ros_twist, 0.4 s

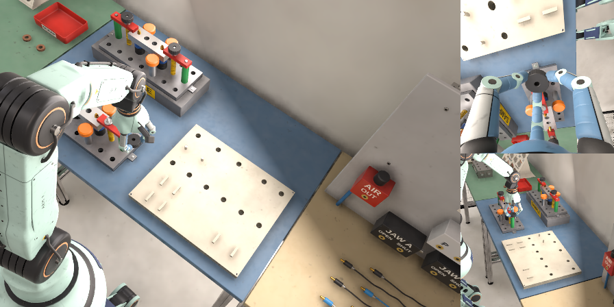R 359 69 147, 0 -2 -100, -71 70 -2, 32, tips 0 -24 146, 22 12 146, -20 11 146. Base. Camera -61 -377 1149, 48 18 -86, 57 -81 16

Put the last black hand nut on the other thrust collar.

twist: {linear: {x: 0.026, y: 0.196, z: 0.036}, angular: {x: 0.00, y: -0.01, z: 0.66}}
gripper: {position: 0.017}
thumb: {thumb_x: 0.000, thumb_y: 0.000, thumb_z: 0.000}
index: {index_x: 0.000, index_y: 0.000, index_z: 0.000}
middle: {middle_x: 0.000, middle_y: 0.000, middle_z: 0.000}
cmd_vel: {linear: {x: 0.000, y: 0.000}, angular: {z: 0.000}}
